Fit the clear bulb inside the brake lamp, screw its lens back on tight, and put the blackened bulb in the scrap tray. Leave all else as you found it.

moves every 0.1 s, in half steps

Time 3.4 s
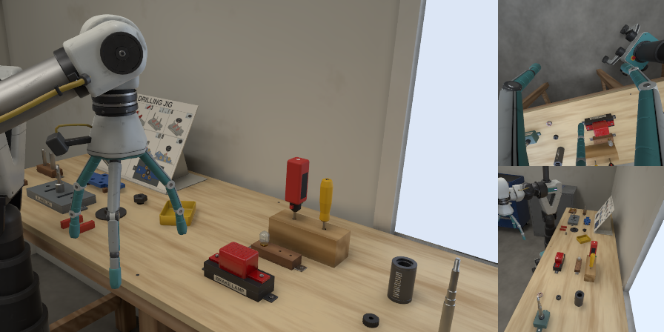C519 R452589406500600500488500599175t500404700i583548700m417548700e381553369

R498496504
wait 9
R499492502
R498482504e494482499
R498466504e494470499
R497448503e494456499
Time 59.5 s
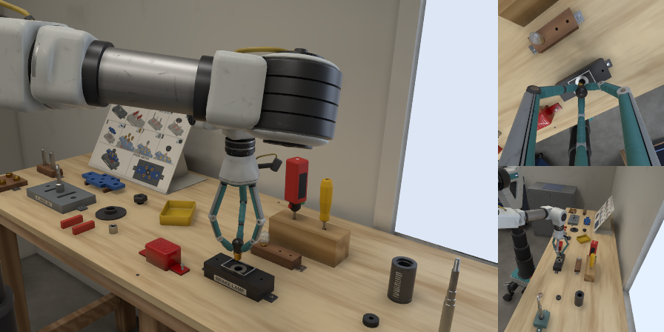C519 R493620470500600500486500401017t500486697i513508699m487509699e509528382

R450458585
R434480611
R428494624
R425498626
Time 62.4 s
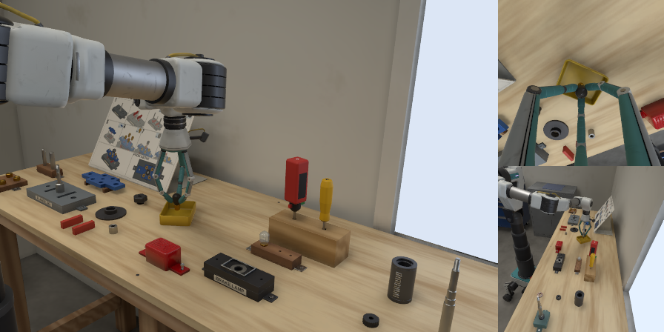C519 R449631550500600500486500401017t500486697i512508699m486509699e473539463

R496530498e491510505
R496518500e492506503
hold
hold
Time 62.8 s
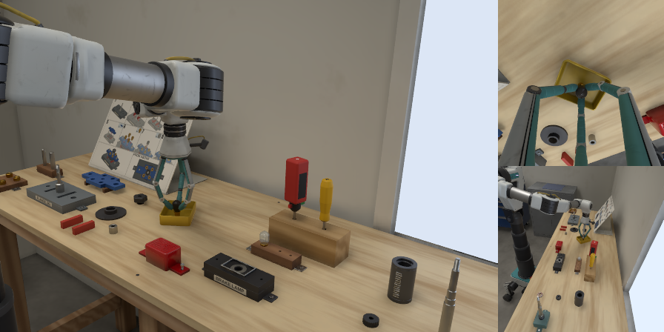C519 R449635550500600500486500401017t500486697i512508699m486509699e472540463

hold
R498498499
Rt500535485i450473467m550469466
hold
hold
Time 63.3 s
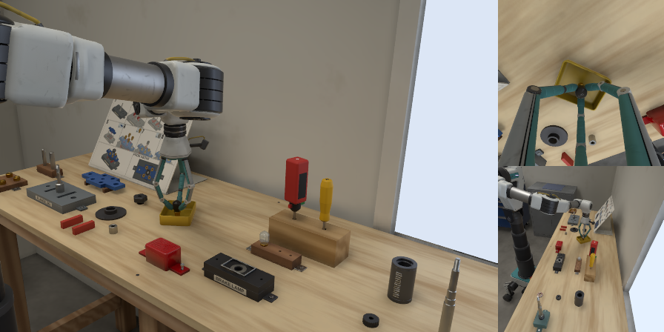C519 R449635550500600500486500401017t500486697i512508698m486508699e472540463

R498498499
hold
Ri453472469m553472466
Ri457470471m555475465
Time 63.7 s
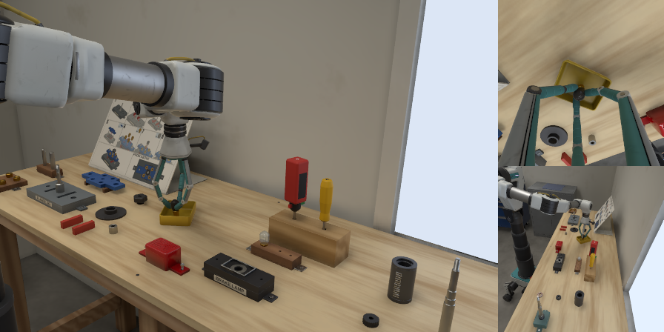C519 R449635550500600500486500401020t500491696i492516692m481490696e472540463

Ri468466476m561483465
Rt500521490i493470492m529506491
Rt500471516i536516523m472522522
Rt500469516i539518523m469523522
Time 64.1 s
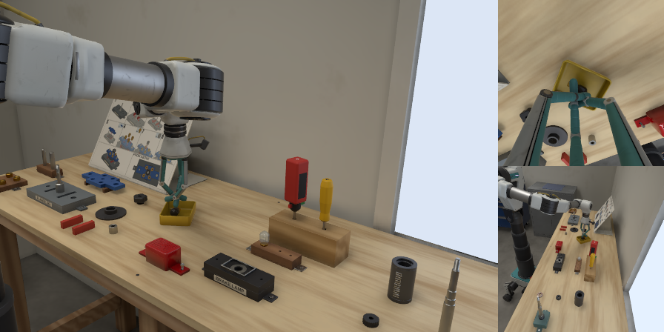C519 R449635550500600500486500401022t500509691i478500686m506480689e472540463

Rt500471513i538517519m471523517
Ri520506507
Ri510495502m501513502
Ri505494501
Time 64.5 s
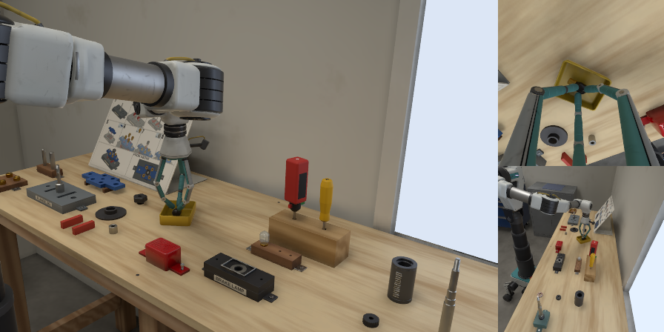C519 R449635550500600500486500401012t500488700i509508699m488503699e472540463

hold
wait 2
Rt500498500i502501500m499501500
R498496499t500493500i506504500m494504500
Rt500488500i511506500m489506500
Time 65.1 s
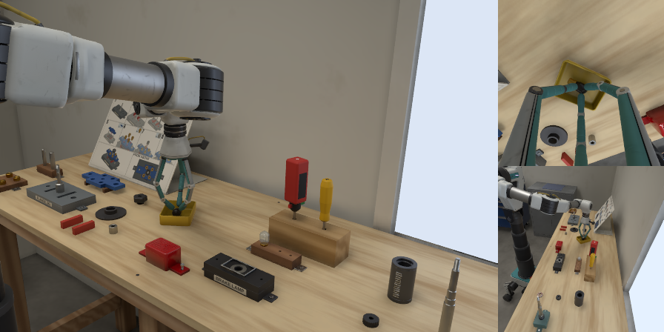C519 R449635550500600500486500401020t500483700i514508699m486508700e472540463

Rt500489500i510506500m489506500
Rt500493500i507504500
hold
hold
R498494499
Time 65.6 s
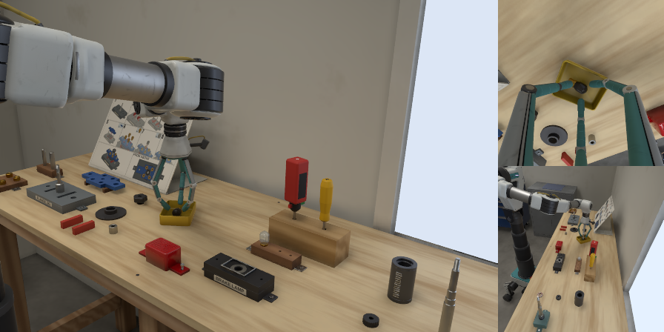C519 R449635550500600500486500401040t500474700i523513700m477513700e472540463

R497472501
R498444499500502500500
R508416491500508500500
R522406479500516500500
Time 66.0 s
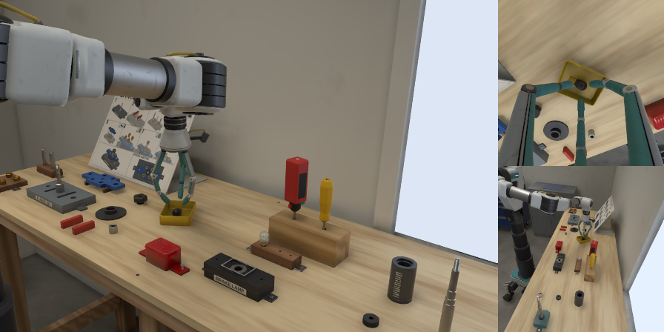C519 R450629550500600500485500401040t500474700i523513700m477513700e474537463

R542428464500530500500
R556456452500540500500e555472454
R566484444497546501500
R570494441498548499500
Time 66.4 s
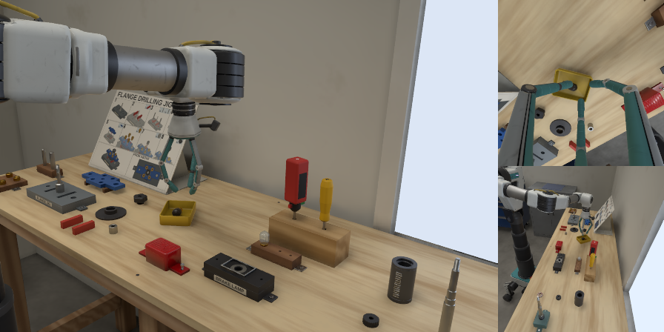C519 R458620543500600500466500406040t500474700i523513700m477513700e483531455

R570498441500548500500
R570498441500548500500
R570500441500550500500
R570500441498550499500
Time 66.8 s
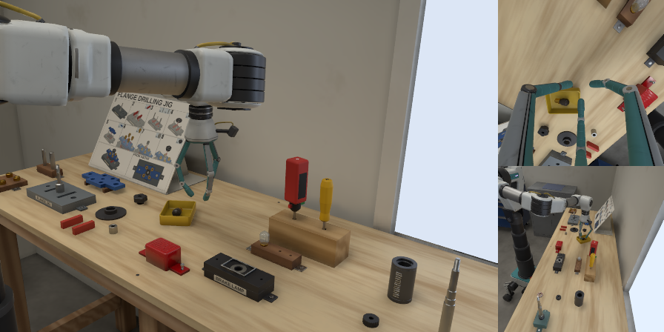C519 R470620533500600500442500418040t500474700i523513700m477513700e491532445

R567500442498550499500
R567500442500548500500e536498437
R567500442500548500500e535496435
R570500441500548500500e533498436
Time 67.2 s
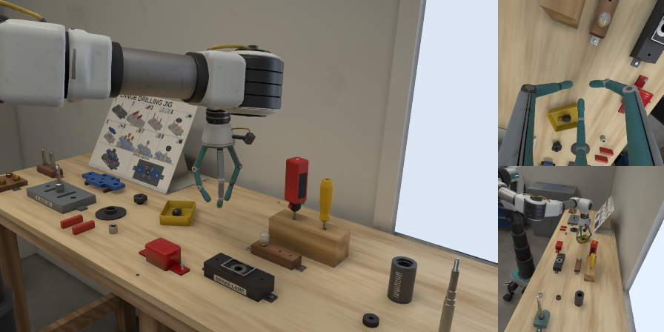C519 R481620524500600500422500437040t500474700i523513700m477513700e498531435

R570502441498548499500e529498439
R570500441498550499500
R570500441500548500500
R570498441500550500500
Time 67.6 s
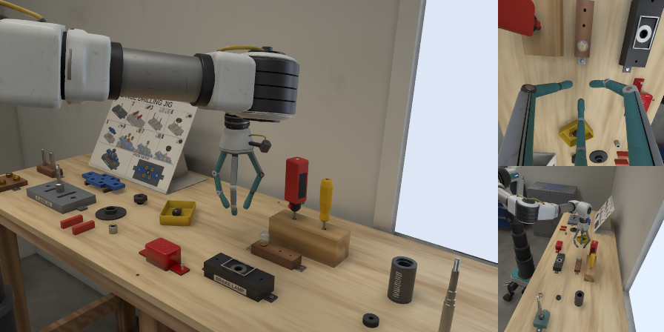C519 R493620515500600500408500461040t500474700i523513700m477513700e502531425

R569498443500548500500
R566500444498548499500
R560500448498544499500
R550500456500538500500
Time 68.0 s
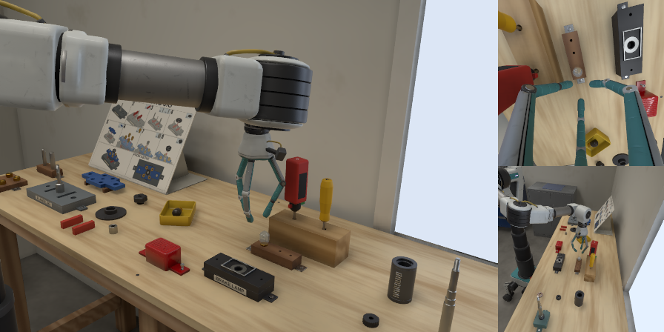C519 R504621505500600500401500486040t500474700i523513700m477513700e505532415

R533500471500524500500
R515502485
hold
hold
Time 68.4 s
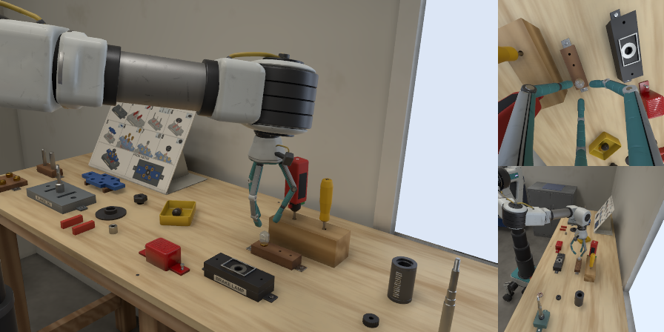C519 R508621501500600500400500497040t500474700i523513700m477513700e506532411

hold
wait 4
R497496503
hold
hold
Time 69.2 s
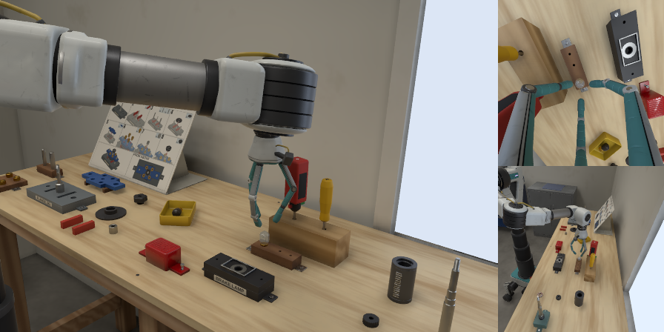C519 R508621502500600500400500497040t500474700i523513700m477513700e506532411

hold
hold
R497518503e498502504
R498536505
R498550505
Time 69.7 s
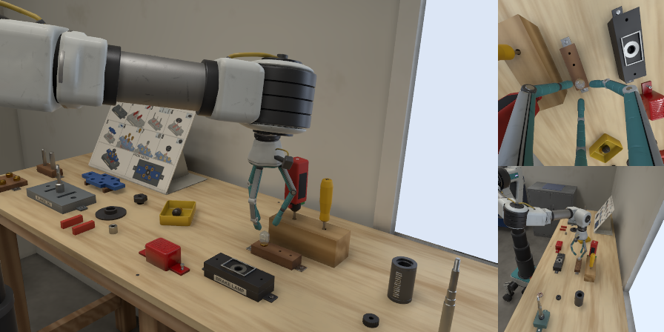C519 R508624502500600500400500497040t500474700i523513700m477513700e506532412

R498550504
R497540501
R496528500
R497514501
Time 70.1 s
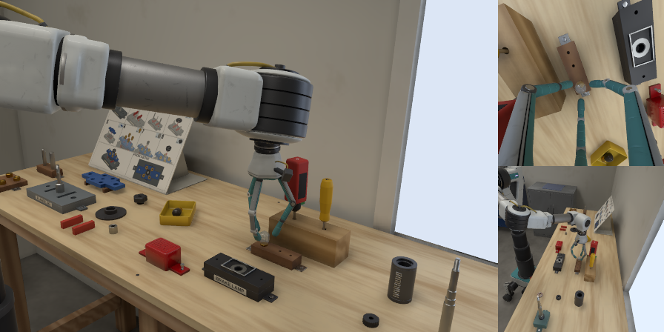C519 R508631503500600500400500497040t500474700i523513700m477513700e505536414

hold
hold
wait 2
Rt500506500i495497500m505497500
Rt500512500i490494500m510494500
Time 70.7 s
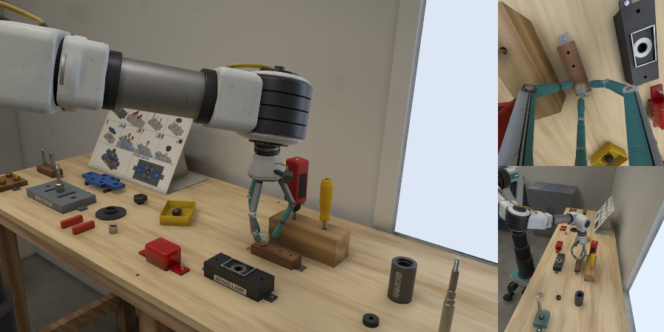C519 R508632503500600500400500497038t500475700i522513700m478513700e505537414

Rt500512500i490494500m511494500
Rt500503499i497498499m504498499
Rt500508497i489493496m509494496
Rt500514494i481489492m517490492
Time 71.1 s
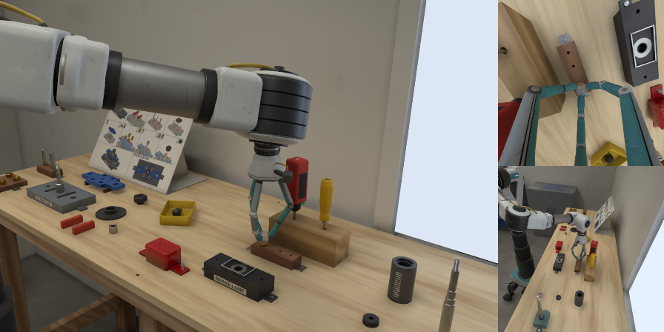C519 R508632503500600500400500497021t500483699i516509699m486508699e505537414

Ri482489493m516491493
hold
Rt500512496
Rm515491494
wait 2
R496486500
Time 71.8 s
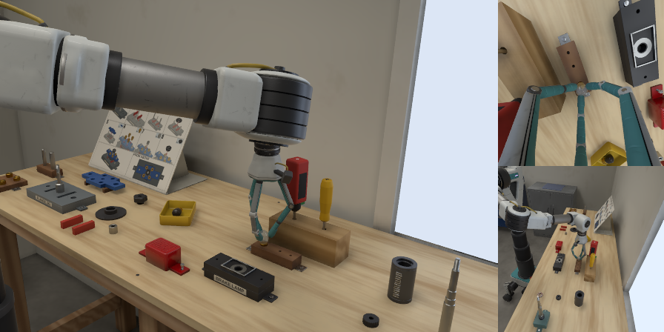C519 R508632503500600500400500497019t500485698i515509699m487508698e505537414

R496474500
R497454501
R495440496500494500500
R485438474500466500500
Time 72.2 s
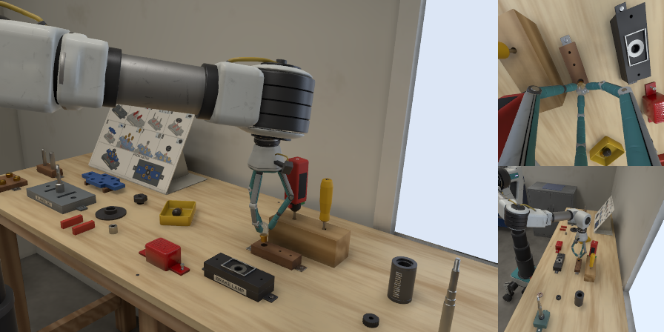C519 R508625502500600500400500495019t500485698i515509699m487508698e506534413

R472446444500434500500
R463466416500404500500i483488492m515492494e518470418
R457480403500388500500
R455492397500380500500
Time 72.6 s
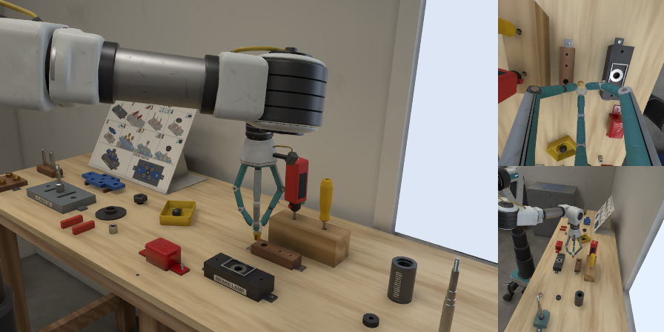C519 R503620490500600500415500447019t500485698i515509699m487508698e508529402

R453496399499378502500i482487492m517492494
R454498401497380501500t500515495i479486491m519490492
R457500409497388501500t500517494i477485489m522488491e500486419
R464510427498412499500t500518494i475484489
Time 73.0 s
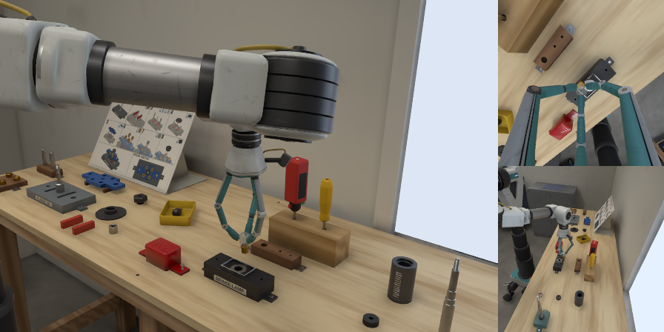C519 R496620474500600500465500406019t500485698i515508699m487508698e509528387

R474518449500438500500m523488491
R483520473499464502500t500514495i479486491m519490493
R491516490t500511497i483488493m515492495
hold
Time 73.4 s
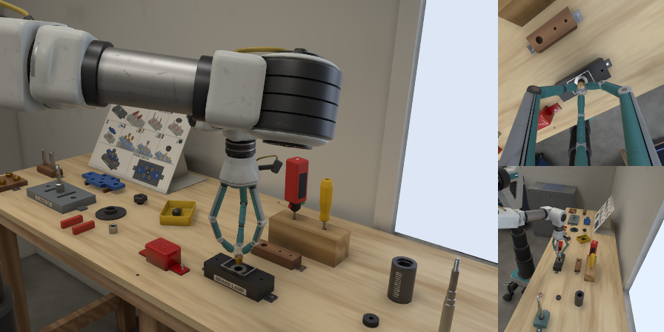C519 R494623469500600500485500401019t500484698i515508699m487508699e509528382

hold
Rt500512496i483489493
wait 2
R496502498501500498500
R496506498
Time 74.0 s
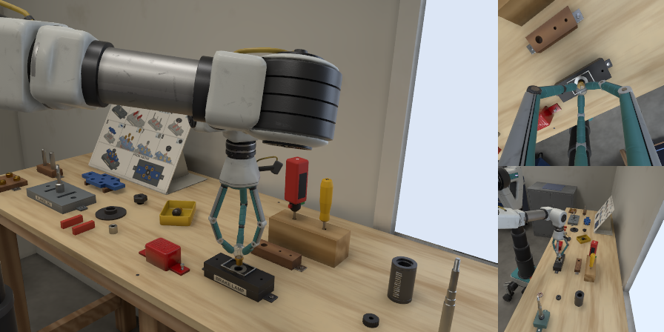C519 R494623469500600500486500401019t500484699i515508699m487508699e509528382

R495510498
R496510498
R496510498
R498512499
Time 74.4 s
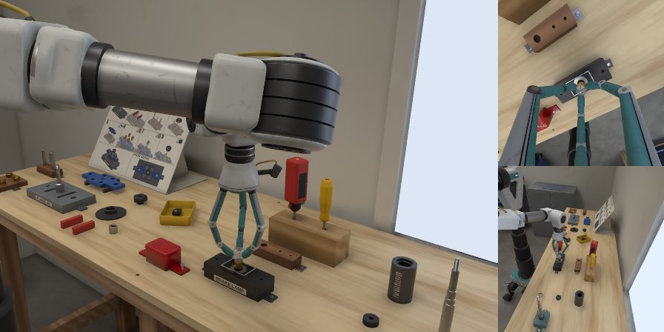C519 R494625469500600500486500401019t500484699i515508699m487508699e509529382

R497512501
R497512501
hold
hold
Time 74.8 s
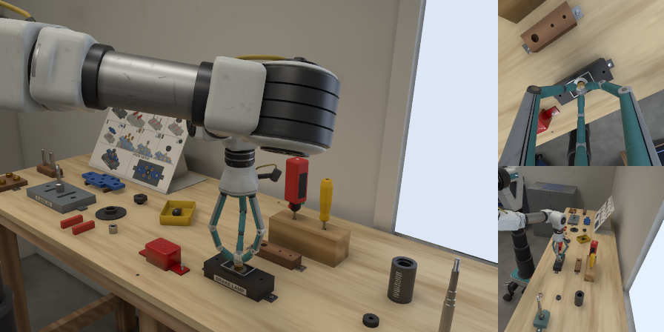C519 R494627469500600500486500401019t500484699i515508699m487508699e508530382

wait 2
R497502501t500506498i491495497m507496497
R497508501t500500499i500500501m500500501
Rt500499500i501500500m499500500
Rt500498500i501500500m499501500
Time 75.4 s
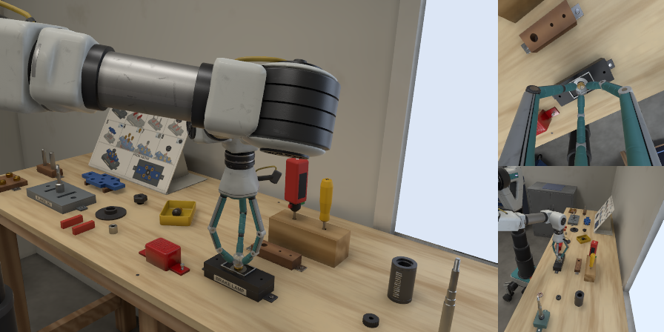C519 R494629469500600500486500401022t500483698i516509700m486508699e508531382

Rt500498500i501501499m499501499
Rt500497500i502501500m498502500
Ri502501500m498501500
Rm497502500
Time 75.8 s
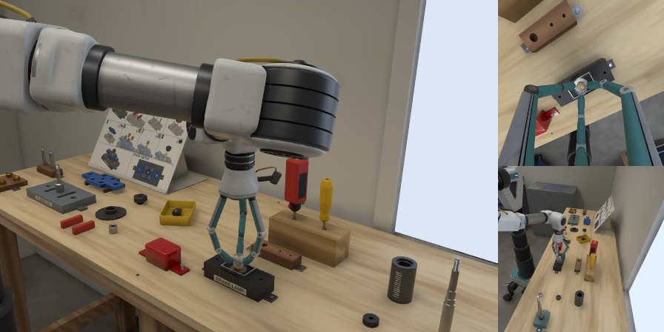C519 R494629469500600500486500401027t500480699i518510699m484510699e508531382

R496490498t500498500i501501500m497501500
R498480499t500498501i501501500
R497472501
R499470502
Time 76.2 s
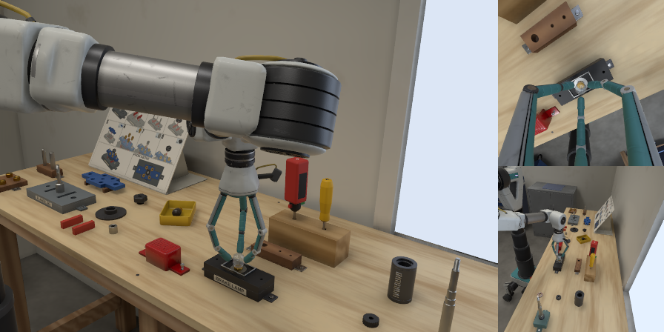C519 R494627469500600500486500401031t500478699i519511699m481511699e509530382

R497474501
R499478502
Rm499501501
hold
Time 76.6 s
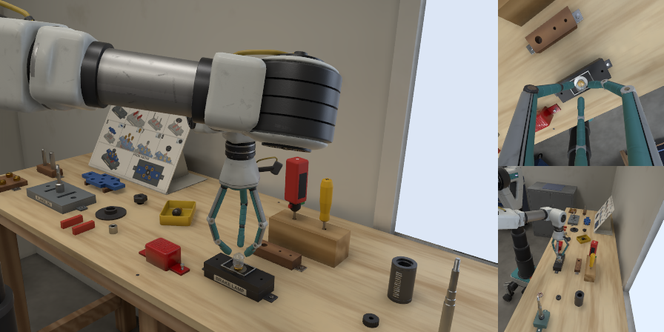C519 R494623469500600500486500401032t500477700i520511699m481511699e509528382

hold
hold
Rt500503500i498499500m503498500
Rt500505500i496498500m505497500
Rt500505500
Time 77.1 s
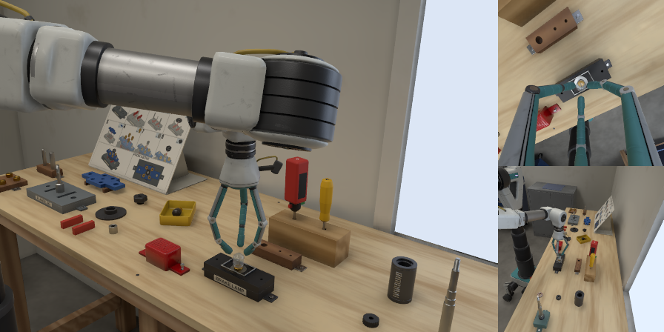C519 R494623469500600500486500401026t500481700i517510699m483510700e509528382

Rt500505500i496498500m505497500
Rt500505500i496498500m505497500
Rt500505500i496498500m505497500
Rt500505500i496498500m505497500
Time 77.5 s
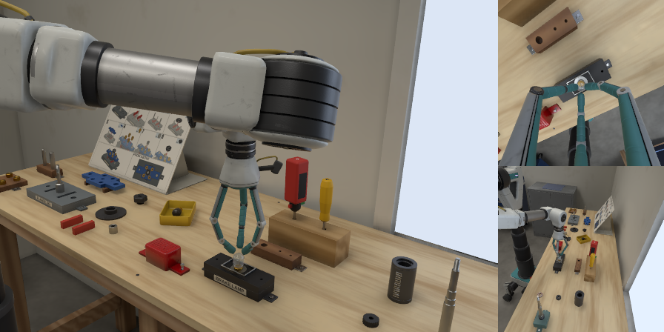C519 R494623469500600500486500401014t500487700i512507699m489506700e509528382

Rt500505500i496498500m505497500
Rt500505500i496498500m505497500
Rt500505500i496498500m505497500
Rt500505500i496498500m505497500
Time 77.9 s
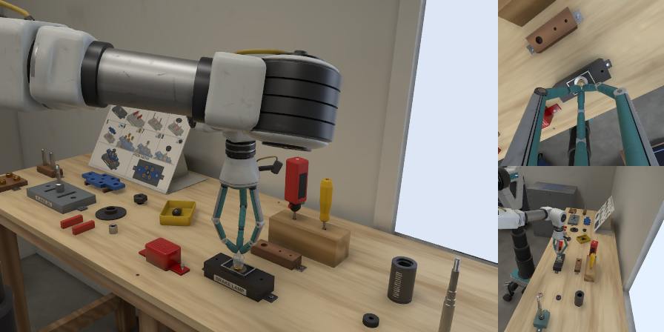C519 R494623469500600500486500401002t500493700i508505699m495503700e509528382

Rt500505500i496498500
Ri496498500m503498499
R496502500i496497500
R496506500t500505498i497497498m506496497
R496512500t500507497i494496497m508494496
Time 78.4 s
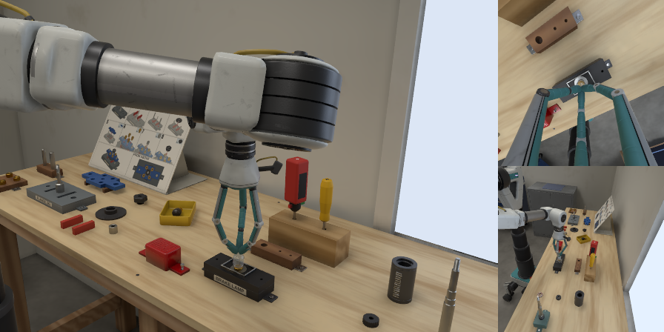C519 R494624469500600500486500401000t500495700i506504700m495504701e509529382

R498516499
R498518499
R498524499t500509497i491494496m512492495
R498528499
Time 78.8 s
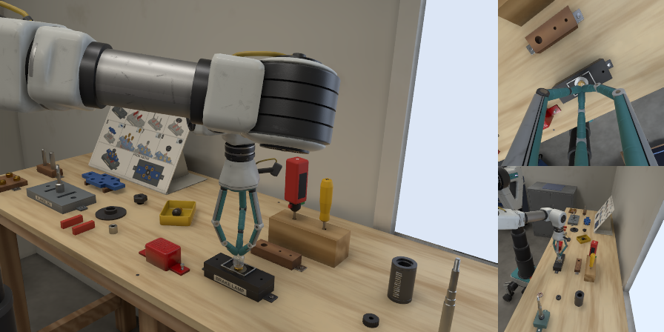C519 R494624470500600500486500401000t500496699i506504699m495504700e509529382

R499530497
R499528497
hold
hold
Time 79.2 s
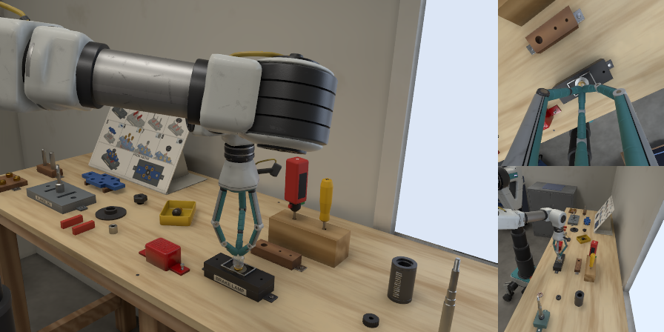C519 R494625470501600501486501401000t500497699i506505699m495505699e509530382

R499516497t500505498i493494498m510492497
R499506497t500495500i501499500m500498499
R499498497t500485500i510505500m489504500
R499492497t500482500i513507501m485507500
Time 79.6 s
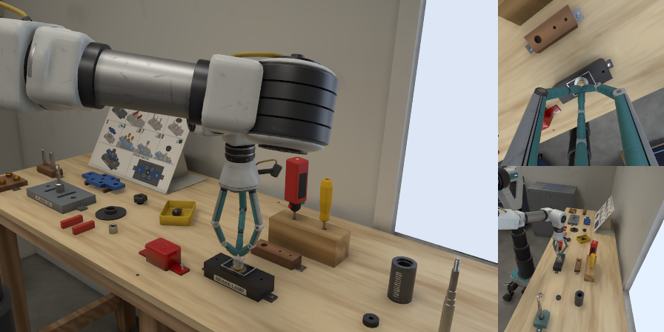C519 R494625469500600500486500401004t500491699i508505699m494504699e509530382

R496488498i512507501m484508501
Rm493504500
Ri502501500
R496498500
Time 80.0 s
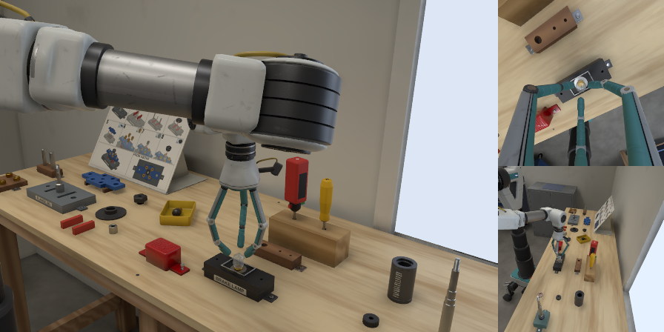C519 R494624469500600500486500401033t500478699i519511700m480512699e509529382

R497502501m501500500
R497508501
R497512501
R497518501e500502500
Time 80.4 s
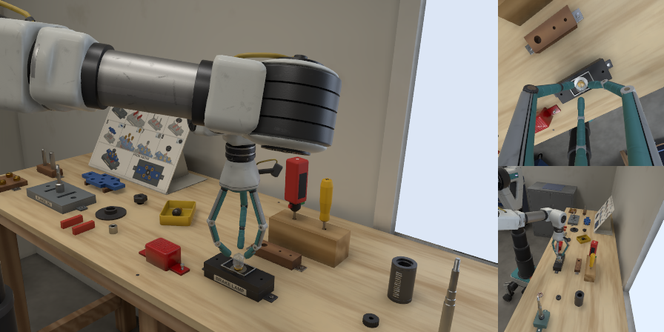C519 R494625469500600500486500401032t500478699i519511699m481511699e509530382

R497520501
R498522499
R496518498
R496514498
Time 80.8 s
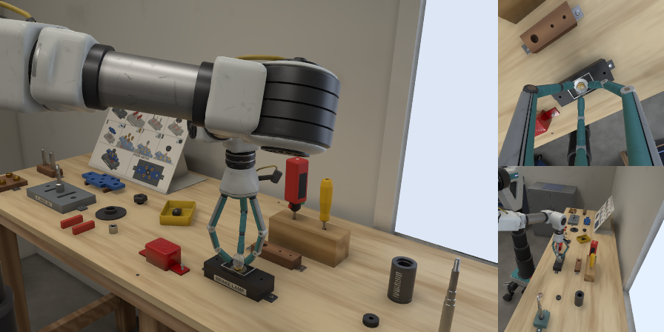C519 R494629469500600500486500401032t500478699i519511699m481511699e509530383

hold
hold
hold
hold
Rt500504500i496497500m504498500
